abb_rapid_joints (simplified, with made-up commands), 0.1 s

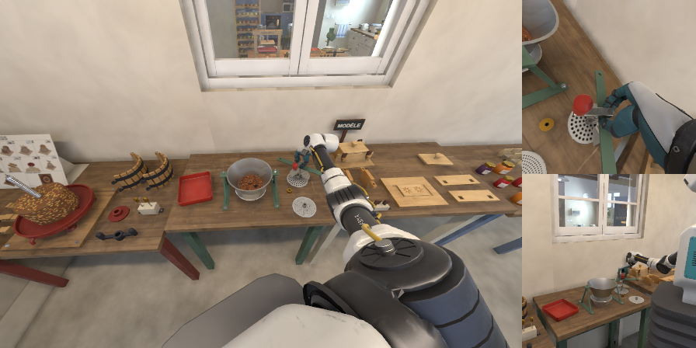R joints 34 37 55 45 -60 -23, 544 -548 129, 0 1 -100, 100 -1 0, 17, tips 15 32 124, 24 64 125, 6 64 125, -10 43 56, -22 42 51. Torso joints 456. Base. Head -29 47. Camera 61 -42 760, 60 -33 -73, -48 -87 0
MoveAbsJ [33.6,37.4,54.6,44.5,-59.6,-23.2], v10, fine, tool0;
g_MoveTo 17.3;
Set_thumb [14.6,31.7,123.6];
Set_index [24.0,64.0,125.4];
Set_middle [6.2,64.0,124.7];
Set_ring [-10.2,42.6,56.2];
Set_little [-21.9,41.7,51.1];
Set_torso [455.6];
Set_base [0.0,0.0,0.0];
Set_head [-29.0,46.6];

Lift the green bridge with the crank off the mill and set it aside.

MoveAbsJ [34.0,37.0,54.3,44.0,-59.6,-23.1], v20, fine, tool0;
g_MoveTo 2.4;
Set_thumb [18.1,57.7,112.7];
Set_index [21.5,47.0,119.6];
Set_middle [5.8,50.8,119.2];
Set_ring [-10.5,42.1,55.9];
Set_little [-21.3,41.2,51.5];
